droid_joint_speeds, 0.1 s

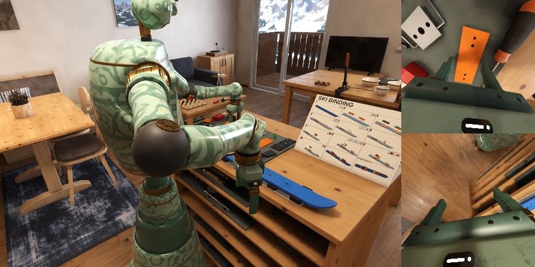R joints 11 88 -29 134 100 -90 73, 282 -371 175, 1 0 -100, -1 100 0, 110. L joints 36 33 -13 58 70 -108 -29, 487 462 34, 0 -1 -100, 83 56 -1, 63. Torso joints 439. Base. Camera 88 -904 653, 12 89 -44, 99 -15 -4

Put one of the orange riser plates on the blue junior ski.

[0.00, 0.01, 0.00, 0.00, 0.00, 0.01, 0.00, 0.00, 0.00, -0.03, -0.04, -0.16, -0.10, 0.21, -0.15, 0.42, 0.000, 0.000, 0.000, 0.00]
